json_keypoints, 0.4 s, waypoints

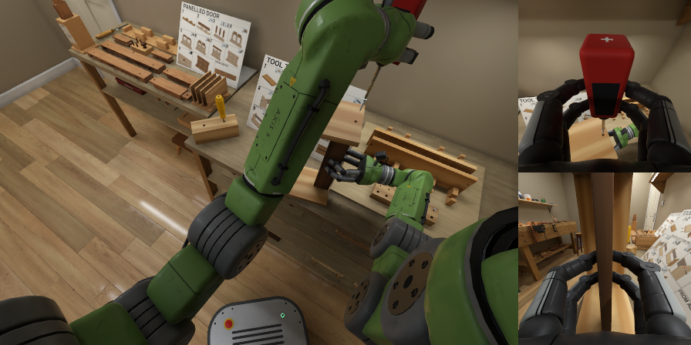R 515 -295 955, 45 89 0, 89 -45 0, 9, tips 18 -12 145, 18 13 146, -18 13 146, -18 -12 145. L 507 -311 1343, 60 -72 -35, -77 -64 1, 35, tips 19 25 146, 18 -25 145, -18 -25 145, -18 25 146. Base. Camera 104 -12 1558, 55 -7 -83, -13 -99 0
{"right": {"points": [461.0, -402.5, 954.7, 502.2, -288.9, 955.0, 527.9, -301.9, 955.0], "thumb": [18.3, -11.8, 145.5], "index": [18.4, 12.9, 146.0], "middle": [-18.4, 12.9, 145.6], "ring": [-18.4, -12.0, 145.5]}, "left": {"points": [435.4, -224.6, 1385.2, 486.2, -328.5, 1343.1, 528.1, -293.5, 1342.7], "thumb": [19.3, 25.1, 146.3], "index": [18.4, -25.4, 145.3], "middle": [-18.4, -25.4, 145.0], "ring": [-18.4, 25.2, 146.2]}, "base": [0.0, 0.0, 0.000]}

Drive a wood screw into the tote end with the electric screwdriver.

{"right": {"points": [460.6, -402.3, 956.6, 506.3, -290.9, 955.4, 524.1, -299.9, 955.5], "thumb": [18.3, 22.9, 122.2], "index": [18.4, -34.2, 108.9], "middle": [-18.4, -33.2, 109.6], "ring": [-18.4, 33.8, 108.9]}, "left": {"points": [436.4, -225.2, 1371.3, 492.7, -324.2, 1328.5, 523.3, -298.9, 1328.7], "thumb": [20.0, -11.8, 127.4], "index": [17.4, 25.6, 112.3], "middle": [-19.4, 23.6, 115.0], "ring": [-19.4, -24.8, 115.2]}, "base": [0.0, -0.2, 0.000]}
